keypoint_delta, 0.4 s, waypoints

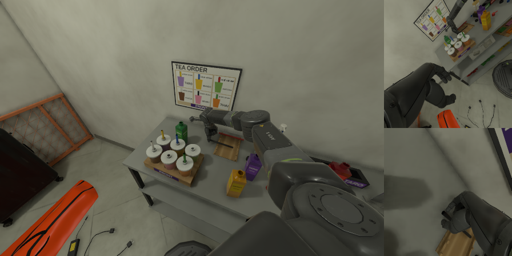R 122 630 625, 9 93 -36, 30 32 90, 13, tips 15 27 124, 15 66 126, 6 43 74, -10 40 66, -21 39 60. L -449 285 67, 0 100 0, -50 0 -87, 37, tips 15 -20 124, 24 -73 125, 7 -73 125, -10 -40 66, -22 -39 60. Base. Head -30 40. Camera 663, 0 65 76, 100 0 0

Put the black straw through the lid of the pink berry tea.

R500500500503502508498497493t500506500i500494500m500500500r500500500l500500500 L500500501503500502498500494t500500500i500500500r500500500l500500500 B500500501
